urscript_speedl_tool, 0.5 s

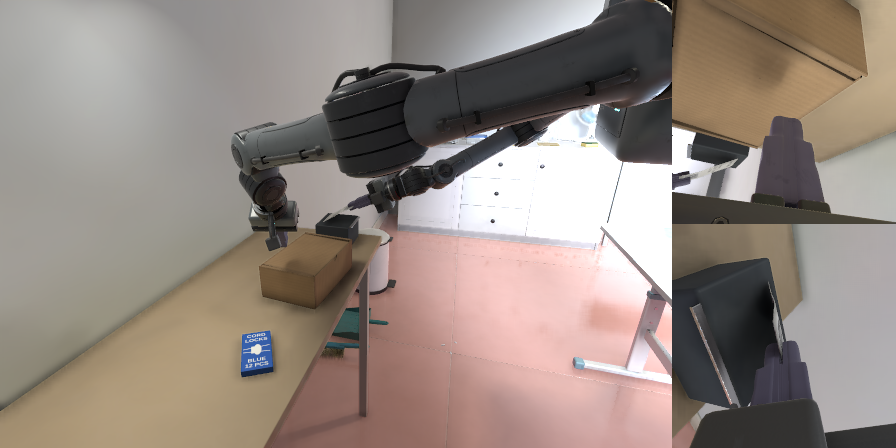R 46 350 1090, -86 42 30, -40 -91 14, 0. L -131 330 779, 4 81 59, -100 0 6, 0. Base. Camera 478, -1 35 94, 100 2 0

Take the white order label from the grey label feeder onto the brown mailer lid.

speedl(in_tool([0.122, 0.097, -0.023, 0.11, -0.03, 0.02]), a=5) # right
rq_move(254) # right
speedl(in_tool([0.000, 0.000, 0.000, 0.00, 0.00, 0.00]), a=5) # left
rq_move(255) # left
set_base([0.000, 0.000, 0.000])
